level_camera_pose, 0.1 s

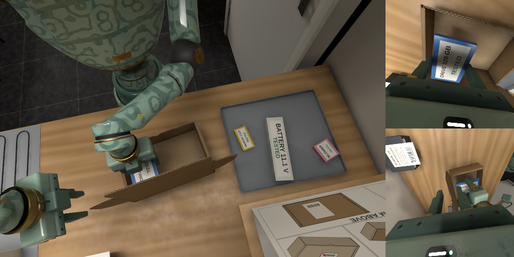R -273 509 13, 17 98 7, -33 -2 95, 33. L -185 663 122, 4 99 -13, 94 0 33, 77. Base. Camera 1578, -6 94 33, 100 6 0
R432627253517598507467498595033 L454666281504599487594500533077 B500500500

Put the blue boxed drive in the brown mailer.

L454669281504599487594500533065
